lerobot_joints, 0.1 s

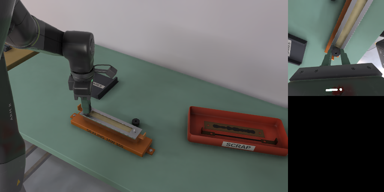R joints 33 28 97 0 54 -97, 380 -285 81, 0 0 -100, -90 44 0, 27. Torso joints 374. Camera -251 -117 666, 66 -40 -64, -48 -88 6
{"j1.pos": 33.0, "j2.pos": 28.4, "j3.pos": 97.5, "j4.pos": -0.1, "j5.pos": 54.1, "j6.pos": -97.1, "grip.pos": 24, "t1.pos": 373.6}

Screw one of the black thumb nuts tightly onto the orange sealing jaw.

{"j1.pos": 33.0, "j2.pos": 28.6, "j3.pos": 97.6, "j4.pos": -0.1, "j5.pos": 53.8, "j6.pos": -70.7, "grip.pos": 14, "t1.pos": 373.3}
